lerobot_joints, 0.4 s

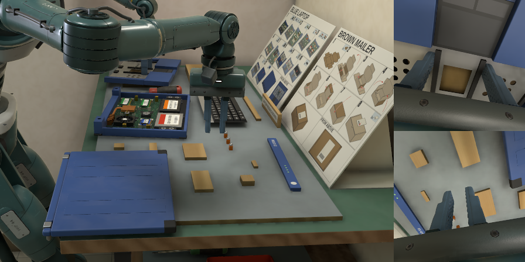R joints 79 65 -83 100 -95 88 -39, 455 -344 114, 0 0 -100, -96 27 0, 19. L joints 99 69 -121 96 -89 67 6, 434 407 42, 0 0 -100, -35 -94 0, 72. Torso joints 423. Base. Camera 151 -1304 506, 25 90 -37, 97 -25 3
{"right_j1.pos": 79.3, "right_j2.pos": 64.7, "right_j3.pos": -82.7, "right_j4.pos": 100.3, "right_j5.pos": -95.0, "right_j6.pos": 88.4, "right_j7.pos": -39.2, "right_grip.pos": 17, "left_j1.pos": 99.0, "left_j2.pos": 68.6, "left_j3.pos": -121.3, "left_j4.pos": 96.4, "left_j5.pos": -89.2, "left_j6.pos": 67.3, "left_j7.pos": 6.0, "left_grip.pos": 65, "t1.pos": 422.7, "forward.pos": 0.0, "left.pos": 0.0, "turn_left.pos": 0.0}

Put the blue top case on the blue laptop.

{"right_j1.pos": 79.3, "right_j2.pos": 64.8, "right_j3.pos": -82.7, "right_j4.pos": 100.3, "right_j5.pos": -95.0, "right_j6.pos": 88.3, "right_j7.pos": -39.3, "right_grip.pos": 17, "left_j1.pos": 105.1, "left_j2.pos": 70.0, "left_j3.pos": -117.0, "left_j4.pos": 102.0, "left_j5.pos": -87.8, "left_j6.pos": 76.4, "left_j7.pos": 9.9, "left_grip.pos": 53, "t1.pos": 422.9, "forward.pos": 0.1, "left.pos": 0.1, "turn_left.pos": 0.0}
